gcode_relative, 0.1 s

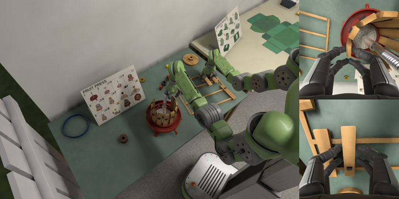R 511 -464 -18, 0 -1 -100, 46 89 -1, 36, tips 19 -26 147, 18 26 147, -18 26 147, -18 -26 147. L 555 -32 176, 0 -1 -100, 25 97 -1, 6, tips 19 10 146, 18 -12 147, -18 -6 145, -18 4 145. Base. Camera 201 627 1220, 36 -43 -83, -77 -63 0

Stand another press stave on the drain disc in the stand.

T1 G91 G1 X0.0 Y0.0 Z0.0 A0.0 B0.0 C0.0 S33.6
T1 M100 (thumb) 0.0 2.5 0.0
T1 M100 (index) 0.0 -2.4 0.0
T1 M100 (middle) 0.0 -2.4 0.1
T1 M100 (ring) 0.0 2.6 0.0
T2 G91 G1 X0.3 Y-0.1 Z-2.9 A0.0 B0.0 C0.0 S0.0
T2 M100 (thumb) 0.0 5.1 2.2
T2 M100 (index) 0.0 -6.2 4.3
T2 M100 (middle) 0.0 -6.3 3.6
T2 M100 (ring) 0.0 5.9 4.0
